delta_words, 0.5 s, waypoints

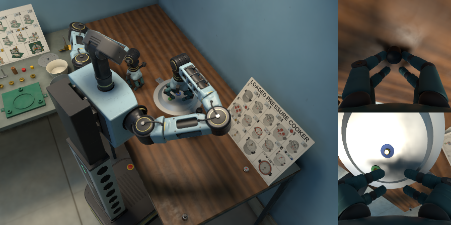R 45 1060 929, 0 100 0, 97 0 -23, 31, tips 19 -24 109, 19 24 109, -19 24 109, -19 -24 109. L -197 1259 1198, 0 100 0, 73 0 -68, 26, tips 18 20 132, 19 -22 132, -19 -17 130, -19 17 131. Base. Camera 1282, 0 78 62, 100 0 0

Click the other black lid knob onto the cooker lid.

R right 0 tipaway 0 open 1t500500500i500500500m500500500r500500500 L right 7 up 36 near 6 tipaway 0 close 19t500469483i500545471m500537477r500463477 B501499501
